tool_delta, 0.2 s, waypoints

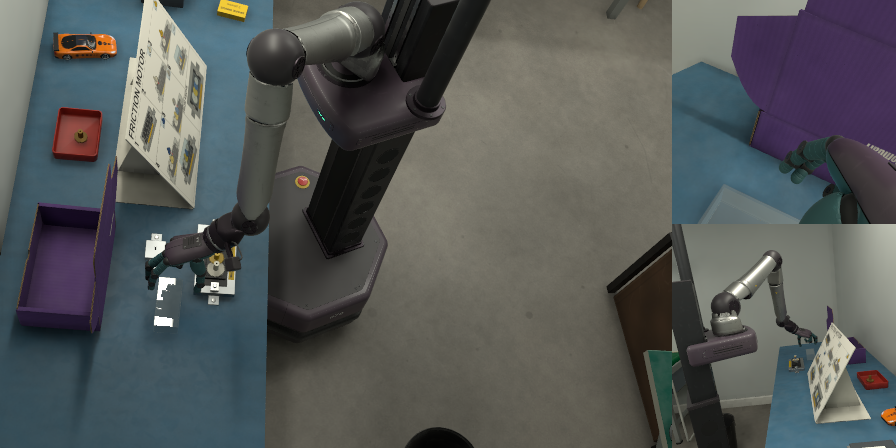R -14 1632 729, -10 94 -32, -99 -11 0, 78, tips 15 1 124, 24 95 125, 6 93 125, -10 40 66, -21 39 60. Base. Camera 1730, 17 86 48, 98 -20 0

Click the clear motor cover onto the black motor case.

R503503529498500500490t500505500i500495500m500496500r500501500l500500499 B500500500
